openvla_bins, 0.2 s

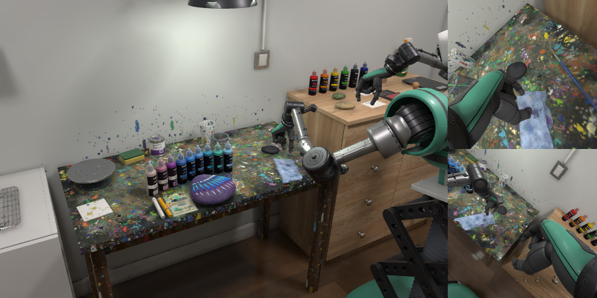R 548 -190 1488, -13 93 34, -68 -33 66, 25, tips 15 19 124, 15 75 126, 6 44 74, -10 40 66, -21 39 60. L 268 -3 1632, 14 94 31, 40 23 -89, 19, tips 15 -23 124, 15 -70 125, 7 -43 74, -10 -41 65, -22 -39 59. Camera 812, 0 -89 -45

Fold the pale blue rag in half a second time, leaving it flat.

128 128 128 128 128 128 68 128 128 128 128 128 128 128 128 128 128 128 128 128 128 128 127 126 132 134 150 147 49 128 128 128 128 128 128 128 128 128 128 128 128 128 128 128
